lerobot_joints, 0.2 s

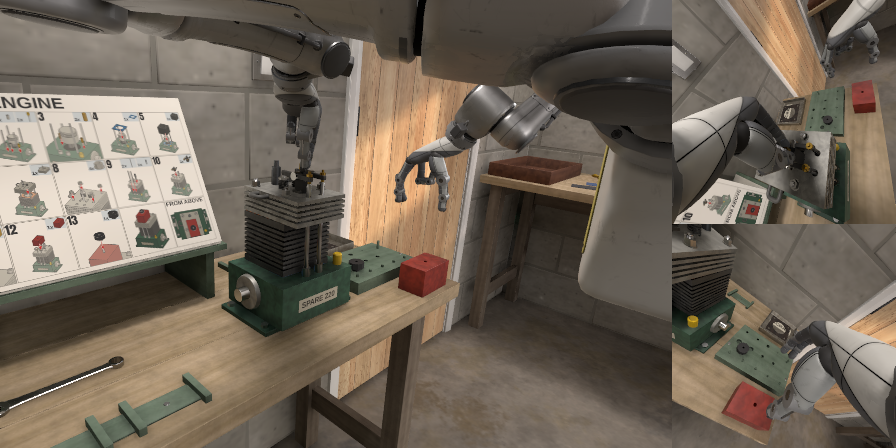R joints 90 86 -119 140 27 -53 101, 531 -297 203, 0 1 -100, 100 -1 0, 83, tips 10 1 134, 26 101 136, 7 100 135, -11 44 71. L joints 86 47 -77 116 68 -55 43, 611 -27 294, 0 1 -100, -61 79 1, 0, tips 17 -39 134, 17 -63 135, 7 -47 75, -11 -44 66. Torso joints 687. Base. Camera 42 512 422, 64 -71 -29, -73 -68 6
{"right_j1.pos": 90.4, "right_j2.pos": 85.9, "right_j3.pos": -119.0, "right_j4.pos": 139.6, "right_j5.pos": 26.6, "right_j6.pos": -52.6, "right_j7.pos": 100.7, "right_grip.pos": 80, "right_thumb_x.pos": 10.5, "right_thumb_y.pos": 1.0, "right_thumb_z.pos": 134.0, "right_index_x.pos": 26.0, "right_index_y.pos": 100.6, "right_index_z.pos": 135.7, "right_middle_x.pos": 6.9, "right_middle_y.pos": 100.2, "right_middle_z.pos": 135.4, "right_ring_x.pos": -10.7, "right_ring_y.pos": 43.5, "right_ring_z.pos": 71.1, "left_j1.pos": 86.1, "left_j2.pos": 46.5, "left_j3.pos": -77.2, "left_j4.pos": 115.7, "left_j5.pos": 68.1, "left_j6.pos": -55.3, "left_j7.pos": 42.8, "left_grip.pos": 0, "left_thumb_x.pos": 16.7, "left_thumb_y.pos": -39.4, "left_thumb_z.pos": 133.9, "left_index_x.pos": 17.1, "left_index_y.pos": -62.5, "left_index_z.pos": 135.1, "left_middle_x.pos": 7.1, "left_middle_y.pos": -47.3, "left_middle_z.pos": 74.8, "left_ring_x.pos": -10.6, "left_ring_y.pos": -43.5, "left_ring_z.pos": 66.1, "t1.pos": 687.3, "forward.pos": 0.0, "left.pos": 0.0, "turn_left.pos": 0.0}

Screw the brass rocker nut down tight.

{"right_j1.pos": 90.3, "right_j2.pos": 85.8, "right_j3.pos": -119.0, "right_j4.pos": 139.4, "right_j5.pos": 26.7, "right_j6.pos": -52.5, "right_j7.pos": 100.7, "right_grip.pos": 80, "right_thumb_x.pos": 10.9, "right_thumb_y.pos": 1.9, "right_thumb_z.pos": 134.0, "right_index_x.pos": 25.9, "right_index_y.pos": 100.1, "right_index_z.pos": 135.7, "right_middle_x.pos": 6.9, "right_middle_y.pos": 100.2, "right_middle_z.pos": 135.4, "right_ring_x.pos": -10.7, "right_ring_y.pos": 43.8, "right_ring_z.pos": 70.6, "left_j1.pos": 86.6, "left_j2.pos": 46.0, "left_j3.pos": -74.0, "left_j4.pos": 107.3, "left_j5.pos": 93.2, "left_j6.pos": -51.0, "left_j7.pos": 2.3, "left_grip.pos": 0, "left_thumb_x.pos": 17.6, "left_thumb_y.pos": -50.2, "left_thumb_z.pos": 130.5, "left_index_x.pos": 19.1, "left_index_y.pos": -52.8, "left_index_z.pos": 132.0, "left_middle_x.pos": 7.1, "left_middle_y.pos": -47.3, "left_middle_z.pos": 71.8, "left_ring_x.pos": -10.6, "left_ring_y.pos": -44.0, "left_ring_z.pos": 63.2, "t1.pos": 687.2, "forward.pos": 0.1, "left.pos": 0.0, "turn_left.pos": 0.0}
